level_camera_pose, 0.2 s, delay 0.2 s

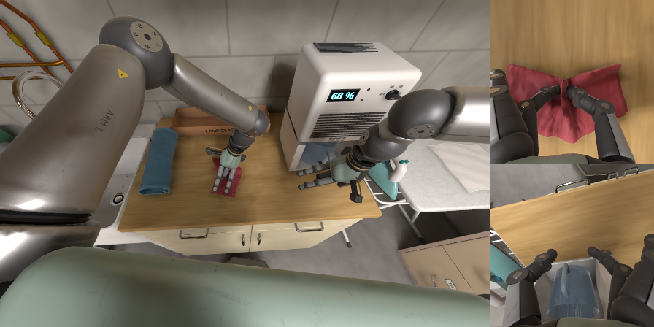R 282 473 266, 1 99 14, -100 0 6, 48, tips 0 -34 145, 23 102 129, 0 32 147, -23 103 129. L -101 581 389, -42 91 1, -1 -2 100, 0, tips 0 -2 141, 23 -98 133, 0 -20 143, -23 -99 132. Base. Head 6 54. Camera 596, 0 81 59, 100 0 0
R570618317501599514400500506048t500500500i500500500m500500500r500500500 L475645347458591501499498600000t500500500i500500500m500500500r500500500 B500500500 E500500

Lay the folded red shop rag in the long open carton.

R570618317501599514400500506049t500499500m500501500 L475637347458591502499498600000t500489495i500509507m500515495r500510507
